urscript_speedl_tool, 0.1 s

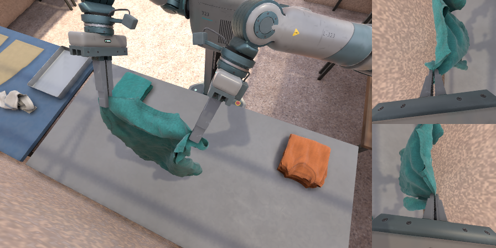R -240 434 262, -12 73 -68, -43 -65 -63, 3. L -1 434 162, -43 72 -55, 15 65 74, 5. Base. Camera 979, -5 91 40, 100 6 0

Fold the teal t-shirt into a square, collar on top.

speedl(in_tool([0.000, 0.000, 0.000, 0.00, 0.00, 0.00]), a=5) # right
rq_move(247) # right
speedl(in_tool([0.000, 0.000, 0.000, 0.00, 0.00, 0.00]), a=5) # left
rq_move(241) # left
set_base([0.000, 0.000, 0.00])
